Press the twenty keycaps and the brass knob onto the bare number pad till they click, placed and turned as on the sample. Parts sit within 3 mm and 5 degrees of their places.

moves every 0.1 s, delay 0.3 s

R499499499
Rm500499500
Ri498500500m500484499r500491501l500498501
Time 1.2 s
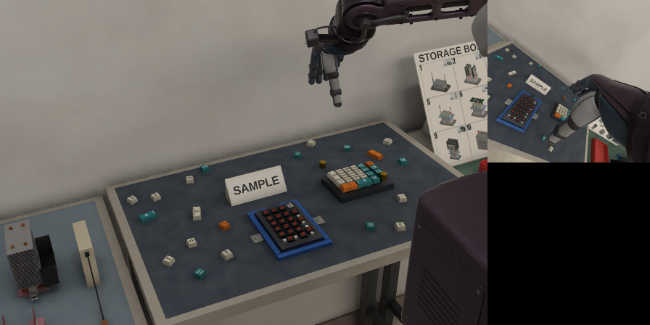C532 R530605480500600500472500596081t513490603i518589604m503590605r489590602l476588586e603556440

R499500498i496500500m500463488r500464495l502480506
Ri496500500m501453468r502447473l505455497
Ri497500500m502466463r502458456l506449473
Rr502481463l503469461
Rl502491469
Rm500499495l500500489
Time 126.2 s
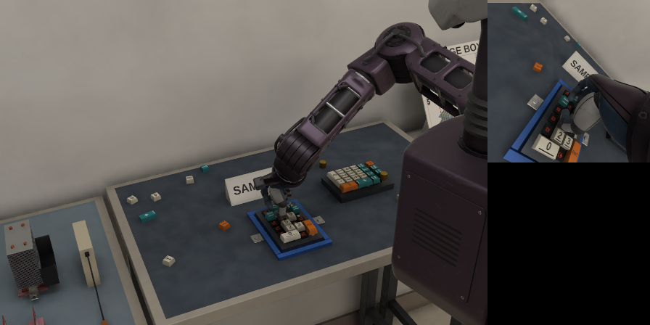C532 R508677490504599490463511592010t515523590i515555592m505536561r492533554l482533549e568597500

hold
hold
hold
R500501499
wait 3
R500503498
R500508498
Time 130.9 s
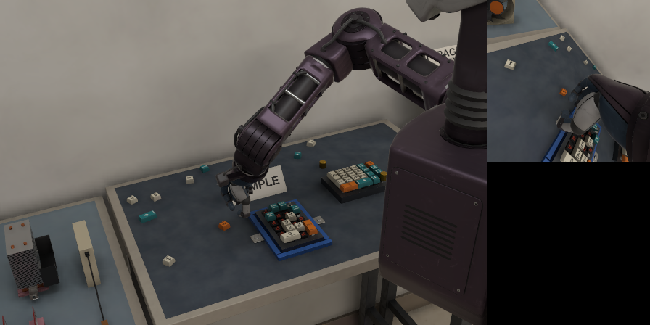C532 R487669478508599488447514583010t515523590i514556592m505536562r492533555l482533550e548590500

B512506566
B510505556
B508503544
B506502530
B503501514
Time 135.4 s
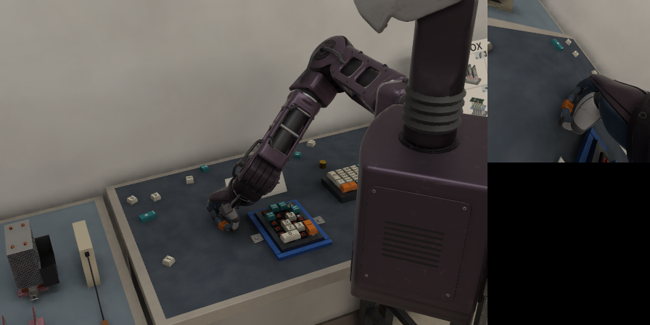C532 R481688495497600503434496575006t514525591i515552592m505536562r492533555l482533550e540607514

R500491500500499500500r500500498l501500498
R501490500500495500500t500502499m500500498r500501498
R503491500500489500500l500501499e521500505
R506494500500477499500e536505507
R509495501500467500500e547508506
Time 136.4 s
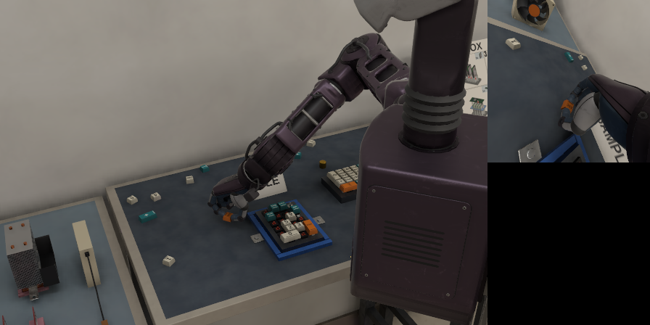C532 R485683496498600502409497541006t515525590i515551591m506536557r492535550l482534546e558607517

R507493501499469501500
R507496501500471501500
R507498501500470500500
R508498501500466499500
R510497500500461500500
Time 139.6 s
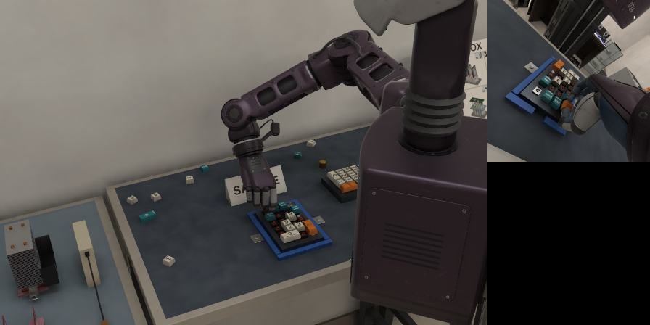C532 R504680499501600497535497406006t515525590i515551592m506536557r492535550l482534546e549605516

R501500499t500501500i500498499
R500501499t499500500i500499500
Rt500498500i500502500
R500499499t500497500i500504500
R500493499
R500488499501500501500t500499500i499504500m500500501r500500501l500500501
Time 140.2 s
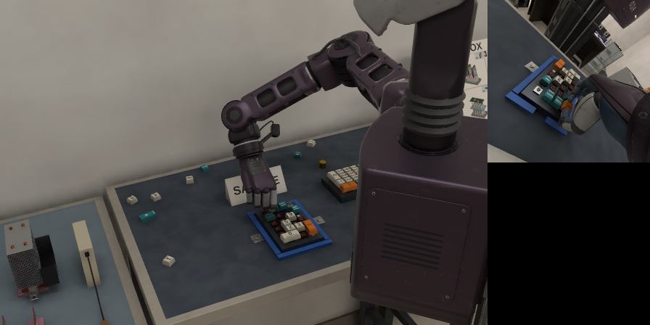C532 R504681499501600497535497406006t514525591i515551592m506536557r492535550l482534546e549606516

R497490504507500503500t500501500m500500503r500500502
R494496509512500505500m500500504r500499504l500500501
R494499510512500505500r500499503l500500501
R496500506508500503500i500499500m500500502l500500501
Rr499500501l500499503
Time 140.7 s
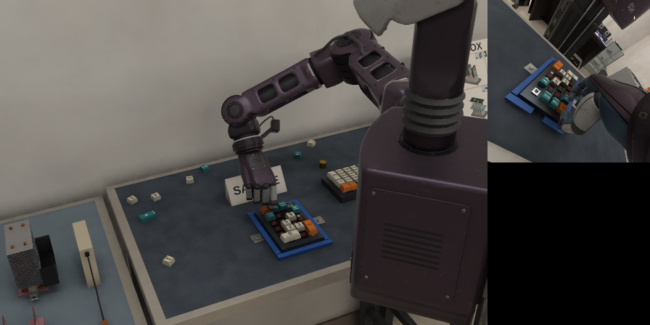C532 R503678500500600500535500406011t514522591i515556592m506536558r492534551l482534547e550604516

R499499500502500500500m500500501
Rr500500501l500500501
Rl500500501
hold
R500502499
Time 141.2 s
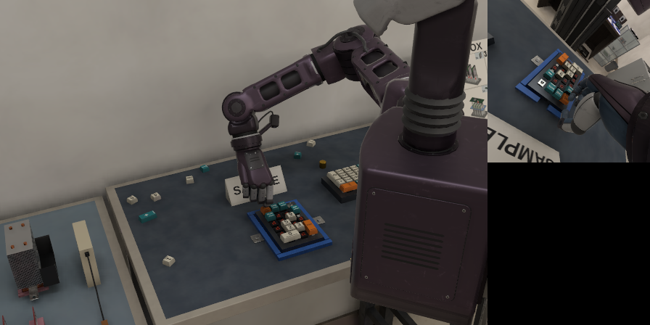C532 R501678504495599513535514407010t514523591i514555592m506536562r491534555l482533549e551603516

R501507498
R501512498
R500515499
R500513499i500501500
R500511501
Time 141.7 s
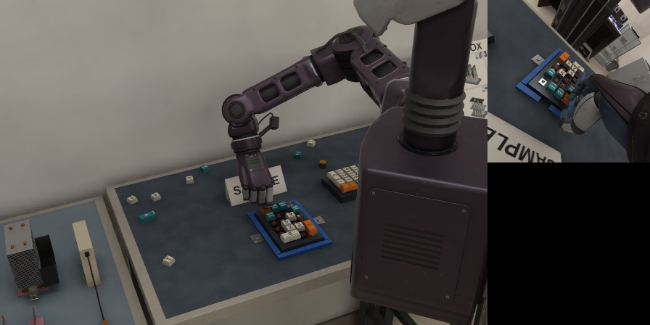C532 R501679503495599513535514407010t514523591i514555592m506536562r492534555l482533550e551603516

R500503502i498505505
R500493503i498506506e503494501
R500489502i498506506
R499491499i499504503
Ri500499500
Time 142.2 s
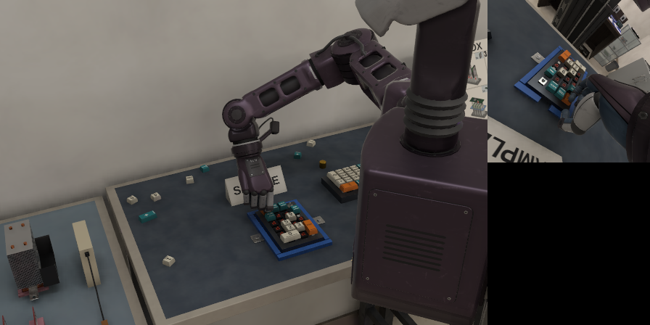C532 R501681503495599513535513407009t514523591i515553589m506536562r492534555l482533550e550605516

R500498498i500498498
hold
R500498499500501500500t500494500i500505499
R498491498500503500500
R495484496499507500500
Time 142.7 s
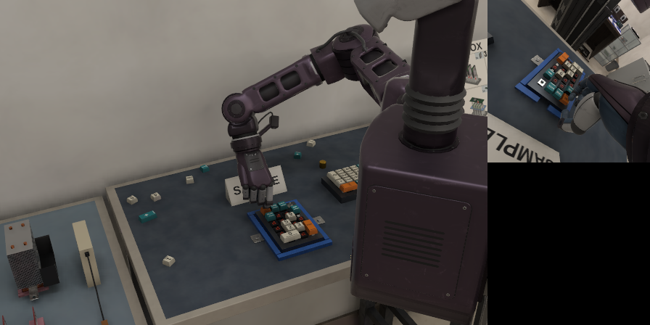C532 R501678503495599513535514407011t514523591i514556592m506536562r492534555l482533550e551603516

R487483490498519500500
R479488484498532500500
R472494478497543500500e502497500
R468498476497548501500e502497500
R466499475497551502500e502496500
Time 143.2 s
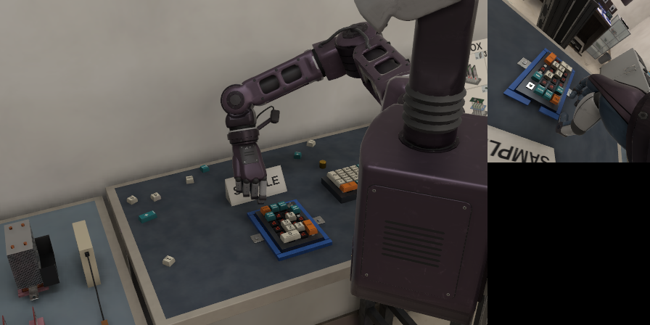C532 R497673501497599512517512402019t514517591i514561592m506536562r492534555l482533550e552601516

R467500475497551502500e501498500
R471499478497545503500e500497500
R475499480497539503500
R478499482498535503500
R479500483499533503500e485491497
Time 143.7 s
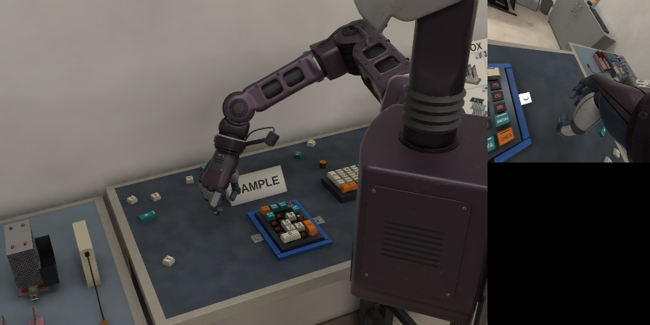C532 R482672489505600506439508421019t514517591i514562592m506536562r492534555l482533550e552600516

R480500483499531503500e485500497
R481500483499530503500
R479500482499534503500
R474499480500541504500
R471502478500544504500
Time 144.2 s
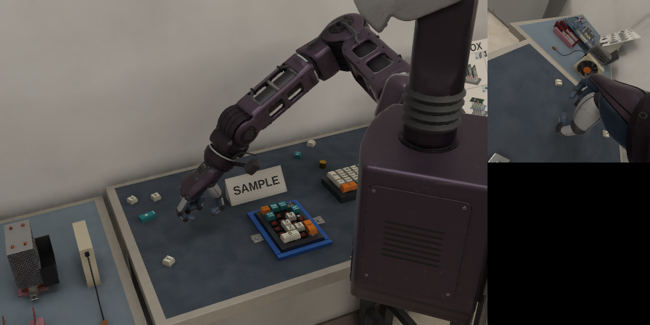C532 R471672481503600502406503467019t514517591i514562592m506536562r492534555l482533550e546597515

R470509478501544504500e449522479
R475518481501538504500e451523475
R484527486501526503500e464523478
R492528492501514501500e480522485
R498522497501506500500e490516491
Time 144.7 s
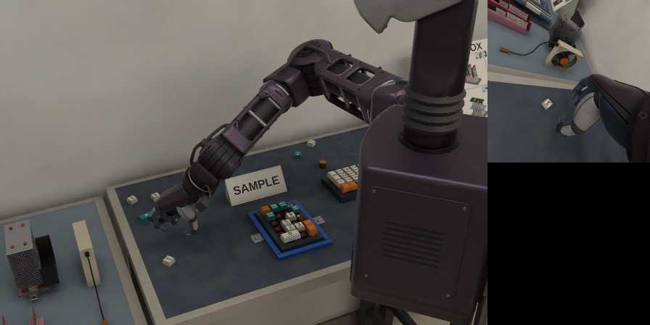C532 R458674471498600501406498535019t514517591i514562592m506536562r492534555l482533550e529607510

R500512499
R501505499
R500501499
hold
hold
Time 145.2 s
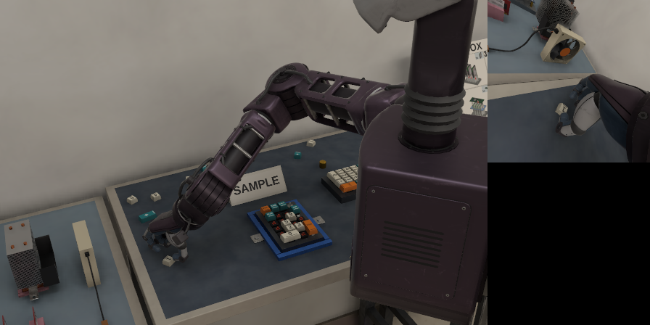C532 R455685469497600502415496552019t514517591i514562592m506536562r492534555l482533550e518615502

hold
R501506498500501500500t500511500i501489500
R502511498t500503499i500497499l501500499
R502509498500501500500t500503500i500496500
Rt500499500i500499500
Rt500499500i501495499m500500499r500500498l500500499
Rt501503500i501495500m500500501r499500500l500500501
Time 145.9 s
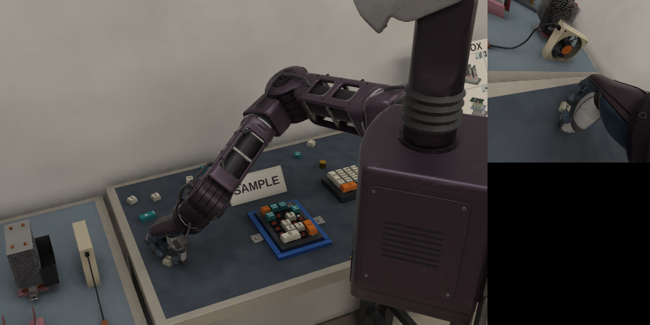C532 R455687468497600502415496552010t514523591i515555592m506536562r492534555l482533550e518617502

Rt500504500m500500501r500500501
R500500499t500504500
Rt500501500
Rt500501499i500497499m500500499r500500499l500500499
R500499499i500497498m500500497r500500497l500500498
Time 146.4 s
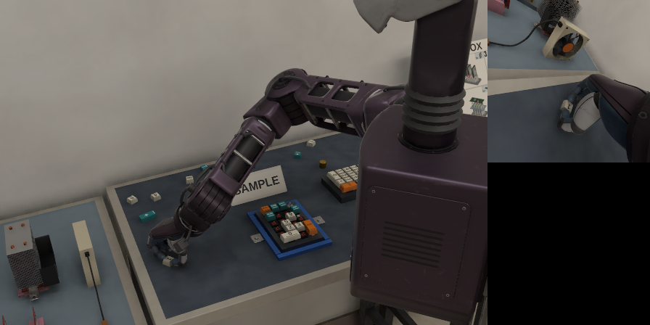C532 R455688468497600502415496553007t515524591i515551592m506536563r492533555l482533550e518618502

R500497499t500502499i500496498
R500494499m500500497r500500497l500500498
R501491499500499500500m500500497l500500498
R504490500500495500500r500501498
R509491501500488500500l500500498
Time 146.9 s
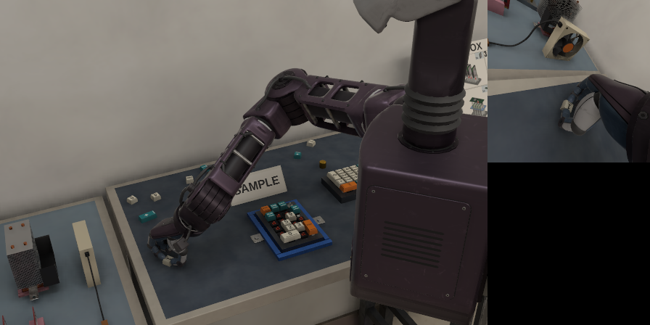C532 R455688468497600502415496553006t514525591i515551592m506536560r492533554l482533549e518618502

R518494503500477500500
R527497505500467500500e538486522
R533498506500459500500e545481523
R536499506500455500500e545476520
R538499506500453499500e539473515
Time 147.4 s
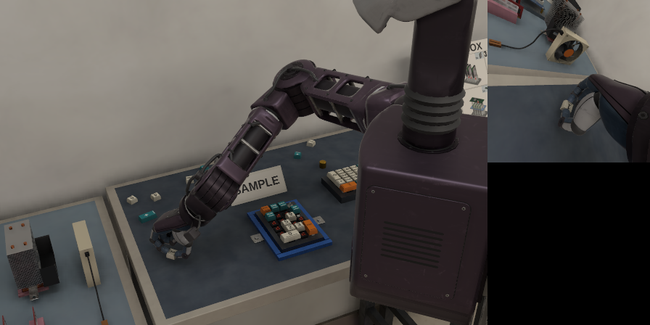C532 R458684469497600502408496538006t514525591i515551592m506536557r492534551l482533546e524614506

R536499506499455499500
R526499504499466500500e513476503
R515499503499478500500e502479500
R511500501500485499500e493481497
R509499502501487499500e494485497
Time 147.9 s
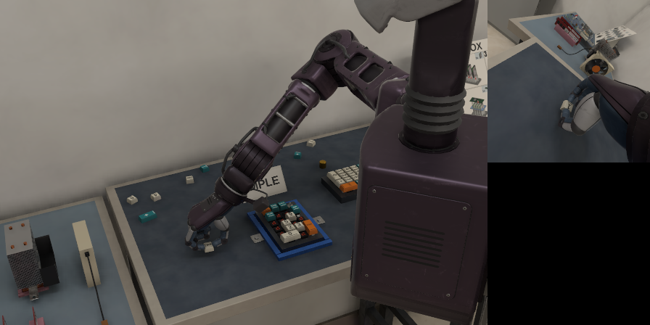C532 R476684472497600499407497465006t514525591i515550591m506536557r492534551l482533546e542602515

R509500502501488500500e503496500
R509500501500488500500e510503503
R510500500500488500500e514512504
R513500500500484499500e523522506
R522499502500472499500
